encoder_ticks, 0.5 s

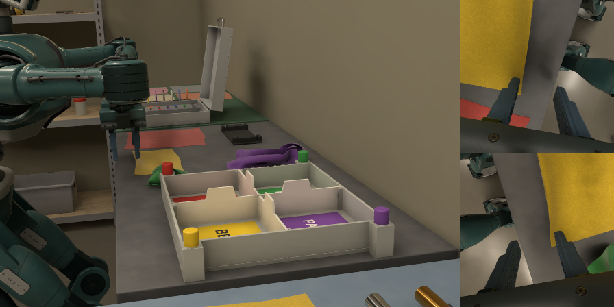R joints 92 36 -93 133 90 -87 6, 298 -93 51, 0 1 -100, 100 1 0, 44. L joints 93 36 -96 133 90 -86 7, 294 97 43, -1 1 -100, -100 0 1, 44. Torso joints 308. Base. Camera 308 -1485 401, 18 95 -25, 98 -19 -4
3099,2459,988,3560,3071,1062,2119,44,3112,2456,955,3560,3073,1074,2129,44,308,0,0,2048

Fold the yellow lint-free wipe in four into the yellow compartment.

3144,2426,1035,3504,3144,1030,2248,44,3155,2496,1003,3547,3149,1036,2076,44,308,0,0,2048
